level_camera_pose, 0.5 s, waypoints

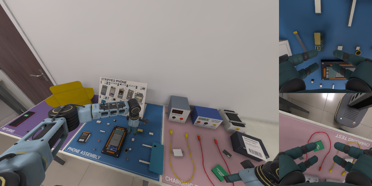R 389 515 67, 0 100 0, -100 0 -7, 35, tips 19 -26 110, 19 26 110, -19 26 111, -19 -26 110. L -34 591 363, -1 100 -1, -23 -1 -97, 30, tips 19 23 109, 19 -23 109, -19 -24 109, -19 23 109. Base. Camera 645, 0 61 80, 100 0 0
R597629267500600500400500493035t500500500i500500500m500500500r500500500 L492648341499600499477499403030t500500500i500500500m500500500r500500500 B500500500

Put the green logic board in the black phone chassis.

Rt500501500i500500501r500500501 L498654345500600501476500403030r500501500 B501500500
